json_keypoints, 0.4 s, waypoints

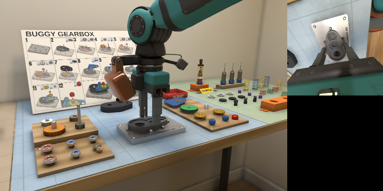R 482 -9 842, 0 0 -100, -93 36 0, 58. Camera 132 411 1044, 64 -73 -26, -75 -66 0
{"arm": {"points": [482.1, -9.1, 962.1, 518.2, -23.2, 842.1, 445.9, 4.7, 842.1]}}

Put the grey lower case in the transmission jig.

{"arm": {"points": [481.3, -9.4, 946.6, 511.5, -21.4, 826.6, 450.8, 2.1, 826.7]}}
